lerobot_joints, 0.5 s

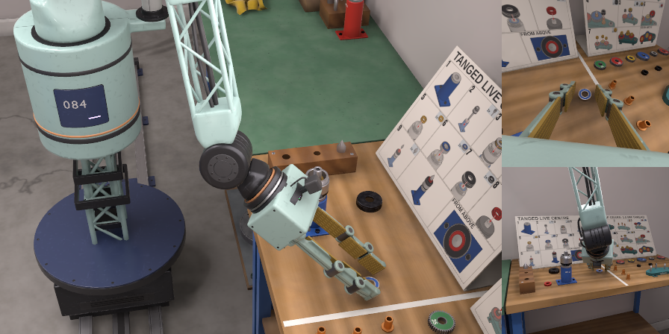R joints -22 55 106 128 39 19, 856 519 32, 38 69 -61, 88 -48 0, 53. Torso joints 159. Camera 1600 154 940, -76 15 -63, 19 98 0
{"j1.pos": -22.2, "j2.pos": 55.4, "j3.pos": 105.9, "j4.pos": 127.6, "j5.pos": 39.1, "j6.pos": 18.9, "grip.pos": 30, "t1.pos": 159.2}

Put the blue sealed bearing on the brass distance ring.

{"j1.pos": -22.2, "j2.pos": 55.4, "j3.pos": 106.0, "j4.pos": 128.0, "j5.pos": 39.2, "j6.pos": 18.4, "grip.pos": 13, "t1.pos": 159.2}
